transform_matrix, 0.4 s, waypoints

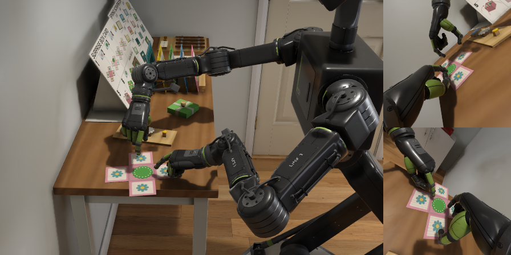R 570 -33 862, 1 2 -100, 17 99 2, 42, tips 15 9 119, 15 87 122, 6 44 74, -10 40 66, -21 39 60. L 465 64 811, 34 -7 -94, -92 20 -35, 0, tips 33 -78 95, 29 -109 122, 5 -40 64, -10 -38 58, -22 -37 55. Base. Camera 418 1108 1626, 0 -85 -52, -100 -1 2
right matrix: -0.986 0.166 0.007 0.570 0.166 0.986 0.023 -0.033 -0.003 0.023 -1.000 0.862; gripper: 0.042; thumb: 0.015 0.009 0.119; index: 0.015 0.087 0.122; middle: 0.006 0.044 0.074; ring: -0.010 0.040 0.066; little: -0.021 0.039 0.060
left matrix: -0.209 -0.917 0.340 0.465 -0.978 0.195 -0.074 0.064 0.002 -0.348 -0.938 0.811; gripper: 0.000; thumb: 0.033 -0.078 0.095; index: 0.029 -0.109 0.122; middle: 0.005 -0.040 0.064; ring: -0.010 -0.038 0.058; little: -0.022 -0.037 0.055
base: 0.000 0.000 0.000

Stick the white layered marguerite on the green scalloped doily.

right matrix: -0.984 0.180 0.012 0.570 0.180 0.983 0.030 -0.071 -0.006 0.032 -0.999 0.862; gripper: 0.033; thumb: 0.015 0.015 0.110; index: 0.015 0.079 0.113; ring: -0.011 0.040 0.066; little: -0.021 0.039 0.059
left matrix: -0.209 -0.917 0.340 0.465 -0.978 0.195 -0.074 0.064 0.001 -0.348 -0.938 0.811; little: -0.021 -0.038 0.055
